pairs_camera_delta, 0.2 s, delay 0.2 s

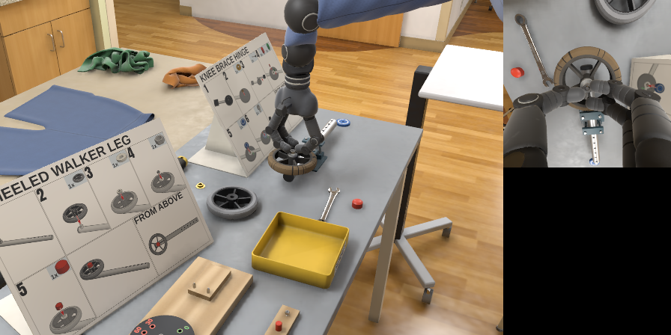R 109 -44 1378, 0 86 51, -81 -29 50, 3, tips 0 -15 159, 15 13 160, -15 8 158. Base. Camera 1585, 1 -86 -51

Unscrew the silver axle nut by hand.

position x=-4 y=-1 z=+2 rotation rx=+0.0 ry=-29.5 rz=-16.9 grip=-3 thumb thumb_x=+0 thumb_y=+9 thumb_z=-5 index index_x=+0 index_y=-8 index_z=-4 middle middle_x=+0 middle_y=-4 middle_z=-2 | base forward=+0 left=+0 turn_left=+0.0
